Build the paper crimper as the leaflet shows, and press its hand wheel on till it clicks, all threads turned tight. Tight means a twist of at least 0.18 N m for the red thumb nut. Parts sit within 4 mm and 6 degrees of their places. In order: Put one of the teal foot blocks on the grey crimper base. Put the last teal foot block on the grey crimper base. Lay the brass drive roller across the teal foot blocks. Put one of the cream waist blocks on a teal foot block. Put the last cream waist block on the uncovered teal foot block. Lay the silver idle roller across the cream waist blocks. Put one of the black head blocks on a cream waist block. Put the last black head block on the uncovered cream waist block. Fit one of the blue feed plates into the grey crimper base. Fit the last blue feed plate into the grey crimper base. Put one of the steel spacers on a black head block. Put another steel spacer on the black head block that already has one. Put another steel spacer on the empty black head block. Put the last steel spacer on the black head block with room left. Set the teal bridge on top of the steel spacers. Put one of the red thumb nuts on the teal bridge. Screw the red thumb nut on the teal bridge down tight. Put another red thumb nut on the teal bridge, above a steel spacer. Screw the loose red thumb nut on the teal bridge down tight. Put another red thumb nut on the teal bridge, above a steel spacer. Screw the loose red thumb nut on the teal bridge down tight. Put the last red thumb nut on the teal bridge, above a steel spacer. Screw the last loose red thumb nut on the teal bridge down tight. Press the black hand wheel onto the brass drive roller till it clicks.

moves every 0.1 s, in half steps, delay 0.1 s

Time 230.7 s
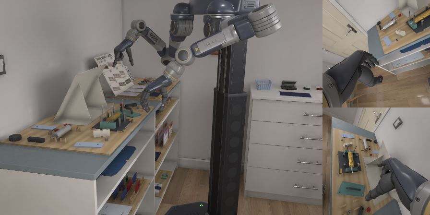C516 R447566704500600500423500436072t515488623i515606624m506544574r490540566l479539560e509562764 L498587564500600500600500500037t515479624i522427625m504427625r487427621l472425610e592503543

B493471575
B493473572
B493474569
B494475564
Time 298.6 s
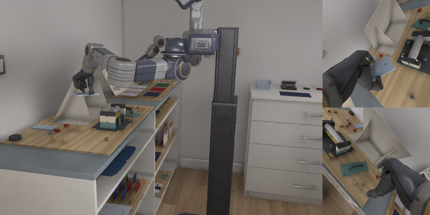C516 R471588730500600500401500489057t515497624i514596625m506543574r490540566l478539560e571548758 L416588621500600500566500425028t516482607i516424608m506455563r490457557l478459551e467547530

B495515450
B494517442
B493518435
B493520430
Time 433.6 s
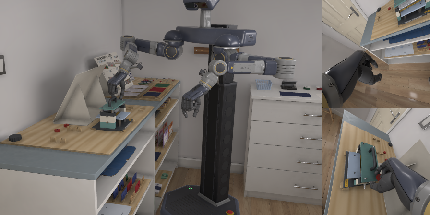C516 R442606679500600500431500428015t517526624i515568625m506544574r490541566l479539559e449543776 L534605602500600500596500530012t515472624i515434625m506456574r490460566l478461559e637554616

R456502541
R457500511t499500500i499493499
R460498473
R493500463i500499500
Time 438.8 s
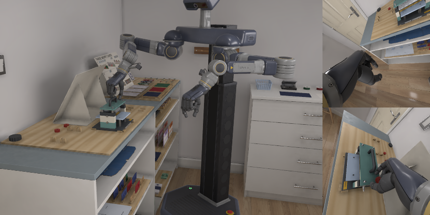C516 R442606677500600500431500428015t517526624i515568625m506544574r490541566l479539559e448541774 L534605602500600500596500530012t515472624i515434625m506456574r490460566l478461559e637554616

R461500537t498499500
R456502541e515496535
R457502509t499499500i499493499e501498502
R460498473e486502469
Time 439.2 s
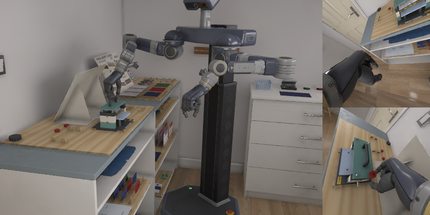C516 R437606683500600500431500428017t516526624i515573626m506544574r490541566l479539559e451541782 L534605602500600500596500530012t515472624i515434626m506456574r490460566l478461559e637554616

R494500462i500499500e484502461
R528500468e488500468
R541498469e488500468
R544496467t507502500e488502462
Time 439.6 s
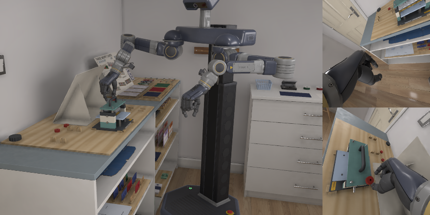C516 R432607679500600501431501428016t512525624i515568625m506544574r490541566l479539559e448541775 L534605603501600500596500529012t515472624i515434625m506456574r490460566l478461559e637554616

R550496493t511506500e496502489
R548498525t509509499e508494525
R510500539t502503500
R475500535t499500500
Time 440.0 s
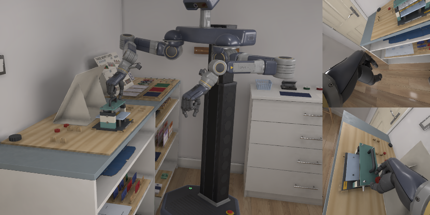C516 R442606677500600500431500428016t517525624i515569626m506544574r490541566l479539559e448540774 L534605602500600500596500530012t515472624i515434626m506456574r490460566l478461559e637554616

R461500535t497499500
R459500544t498499500
R479500534i499493499
hold
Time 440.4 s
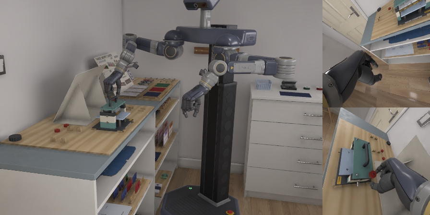C516 R436606684500600500431500428016t515526624i515571626m506544574r490541566l479539559e451541782 L534605602500600500596500530012t515472624i515434625m506456574r490460566l478461559e637554616

Ri500499500
R501500497
R496500495
R479500479e490494474
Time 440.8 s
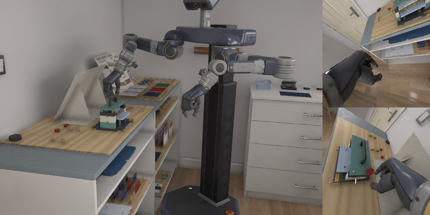C516 R436606686500600500431500428016t515525624i515568626m506544574r490541566l479539559e452541783 L534605603500600500596500529012t515472624i515434625m506456574r490460566l478461559e637554616

R467498462
R493498463
R529498472
R544498472
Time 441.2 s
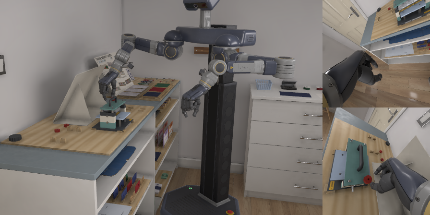C516 R431606679500600501431501428016t514525624i515568626m506544574r490541566l479539559e449541776 L534605603501600500596500530012t515472624i515434625m506456574r490460566l478461559e637554616

R546498467t507501501
R548498493t511506500e497496490
R542500527t508508500e508488520
R510500539t501502500
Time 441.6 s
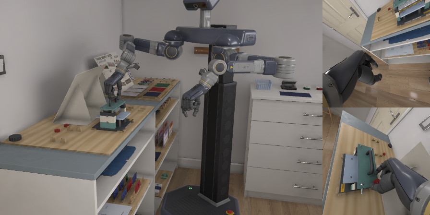C516 R440606675500600500431500428017t515524625i515568626m506544574r490541566l479539559e447541772 L534605603501600500596500530012t515472624i515434625m506456574r490460566l478461559e637554616

R473498535t498500500
R461498537
R456500541
R459500509i499493499
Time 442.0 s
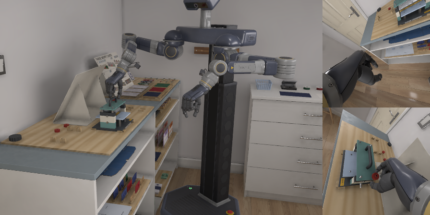C516 R438606682500600500431500427018t516526625i516574627m506544574r490541566l479539559e450540779 L534605602500600500596500530012t515472624i515434625m506456574r490460566l478461559e637554616

R460498473e486502469
R492500461i500499500e484498461
R528500468e488498468
R543498470e489498464
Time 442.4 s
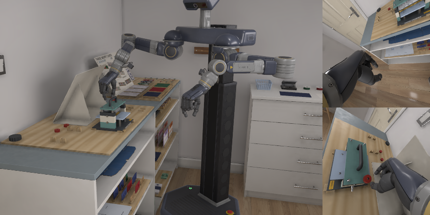C516 R432606680500600500431500428015t515526624i515568626m506544574r490541566l479539559e449540777 L534605603501600500596500529012t515472624i515434625m506456574r490460566l478461559e637554616

R546498467
R548498493t511506500
R542498527t508508499
R510498539t502502500
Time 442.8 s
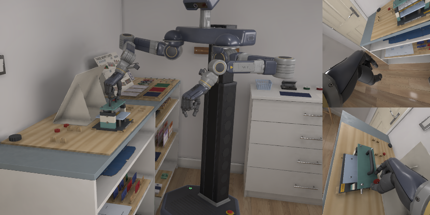C516 R439606675500600500431500428018t513522625i515568626m506544574r490541566l479539559e447540772 L534605603500600500596500529012t515472624i515434625m506456574r490460566l478461559e637554616

R475498535t499500500e513492536
R461500537t497499500
R454502541
R457502509i499493498
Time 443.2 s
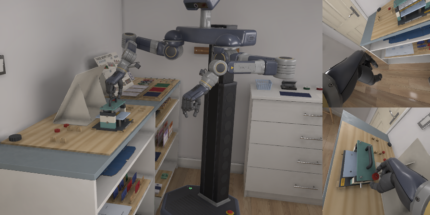C516 R438606682500600500431500427018t516526624i516574627m506544574r490541566l479539559e450539779 L534605602500600500596500530012t515472624i515434625m506456574r490460566l478461559e637554616

R460498473e486502467
R494498462e484498461
R530500468i500501500e488498468
R541500471e489502464
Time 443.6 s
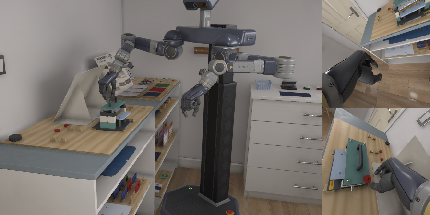C516 R431606681500600500431500428015t515525624i515567625m506544574r490541566l479539559e449540777 L534605603501600500596500529012t515472624i515434625m506456574r490460566l478461559e637554616

R545498469t507501501e489502464
R548498493t511506500e497498490
R542498527t508507499e508496525
R510498539t501502500e512496540
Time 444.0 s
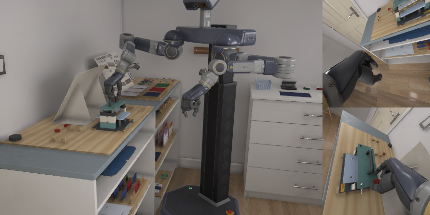C516 R440606675500600500431500428017t515524625i515568625m506544574r490541566l479539559e447540772 L534605603500600500596500530012t515472624i515434626m506456574r490460566l478461559e637554616

R473498535e513498534
R461500537t497499500e514498533
R459502544e516498539
R478502532t499500500i499492500
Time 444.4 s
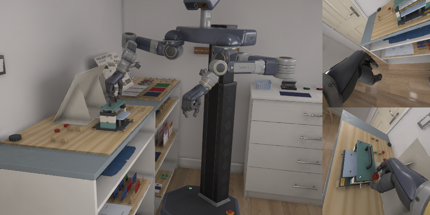C516 R438606682500600500431500427018t516526625i516575626m506544574r490541566l479539559e450539779 L534605602500600500596500530012t515472624i515434626m506456574r490460566l478461559e637554616

R494500514
Ri500499500
hold
hold
